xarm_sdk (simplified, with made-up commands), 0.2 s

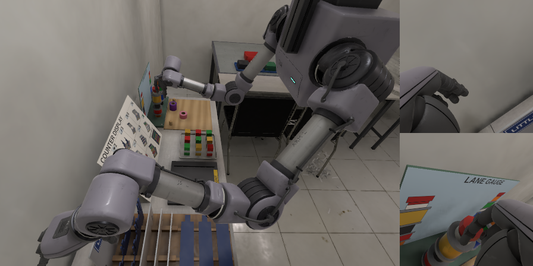R 553 -356 1034, 0 -1 -100, 58 -82 1, 33, tips 14 12 124, 23 75 125, 5 44 68, -11 40 61, -27 38 55. L 615 442 1146, 0 -2 -100, -100 1 0, 96, tips 15 12 123, 26 -105 124, 5 -106 125, -16 -106 122, -40 -102 103. Base. Camera 397 611 1633, -6 -73 -68, -100 2 7
right.set_servo_cartesian([553.3, -355.8, 1034.1, 179.5, 0.3, 35.2])
right.set_gripper_position(292)
right.move_thumb(14.5, 11.6, 124.0)
right.move_index(23.1, 75.3, 125.1)
right.move_middle(5.0, 43.9, 68.3)
right.move_ring(-11.4, 40.5, 61.2)
right.move_little(-27.2, 38.1, 54.7)
left.set_servo_cartesian([614.5, 441.8, 1146.0, -179.8, -1.3, -90.5])
left.set_gripper_position(850)
left.move_thumb(15.0, 12.0, 123.1)
left.move_index(25.9, -105.5, 124.4)
left.move_middle(5.0, -106.2, 125.3)
left.move_ring(-16.1, -106.3, 121.7)
left.move_little(-39.7, -102.0, 103.2)
base.move(0.0, 0.0, 0.0)

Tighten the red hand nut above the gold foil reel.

right.set_servo_cartesian([574.2, -364.9, 1034.1, 179.8, -0.3, 45.7])
right.set_gripper_position(382)
right.move_thumb(14.5, 8.4, 124.0)
right.move_index(24.0, 90.3, 125.1)
right.move_middle(5.0, 43.9, 73.3)
right.move_ring(-11.4, 40.5, 65.2)
right.move_little(-27.2, 37.1, 58.7)
left.set_servo_cartesian([615.2, 441.1, 1146.2, -179.8, -1.3, -90.5])
